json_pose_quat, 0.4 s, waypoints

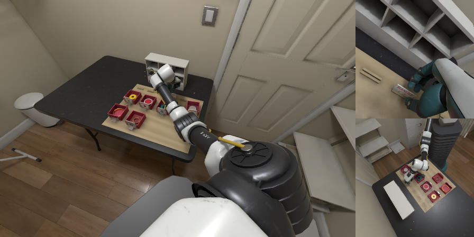R 614 -473 823, -2 0 -100, 51 -86 -1, 16, tips 15 31 124, 24 62 126, 7 62 125, -10 40 66, -22 39 59. Base. Head -40 49. Camera 88 -55 1387, 44 -42 -79, -64 -77 5
{"arm": {"position": [0.614, -0.473, 0.823], "rotation": [0.003, -0.964, -0.265, 0.007], "gripper": 0.016, "thumb": [0.015, 0.031, 0.124], "index": [0.024, 0.062, 0.126], "middle": [0.007, 0.062, 0.125], "ring": [-0.010, 0.040, 0.066], "little": [-0.022, 0.039, 0.059]}, "base": [0.000, 0.000, 0.000], "head": [-0.698, 0.854]}

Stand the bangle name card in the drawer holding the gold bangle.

{"arm": {"position": [0.622, -0.487, 0.822], "rotation": [-0.001, -0.962, -0.271, 0.002], "thumb": [0.015, 0.032, 0.124], "little": [-0.021, 0.039, 0.060]}}
